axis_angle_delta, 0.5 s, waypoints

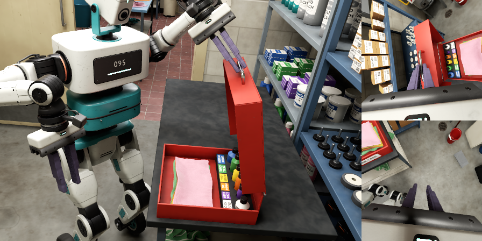R 435 -351 176, 17 3 -98, 21 -98 0, 32. L 572 123 454, 67 25 -70, -52 -52 -68, 10. Base. Camera 1078 -620 780, -60 62 -51, 68 73 9

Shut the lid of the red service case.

right position: -0.1 -0.1 0.1; rotation: 0.37 -0.84 0.39 0.3
left position: -4.5 -4.2 -2.5; rotation: 0.67 -0.74 0.02 2.6; gripper: 0.0
base: 0.0 0.0 0.0
